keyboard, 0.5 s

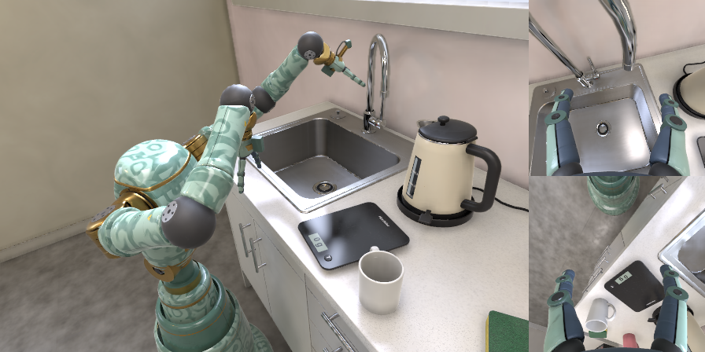R -82 402 631, 0 100 0, 38 0 93, 83, tips 0 -50 96, 0 49 97. L 217 319 967, 72 64 26, 22 14 -96, 83, tips 0 50 96, 0 -49 97. Camera 1508, -7 54 84, 99 13 0

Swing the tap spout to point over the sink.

L> d23 f10 s12 i2 q17 l10
